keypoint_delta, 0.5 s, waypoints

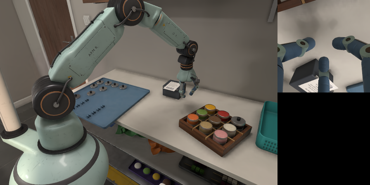R 229 475 804, 8 100 5, -98 7 20, 31, tips 0 -23 146, 20 12 146, -21 12 147. Base. Camera 605, -3 49 87, 100 6 0

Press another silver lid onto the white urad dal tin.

R359500630493501494493498496t500500500i500500500m500500500
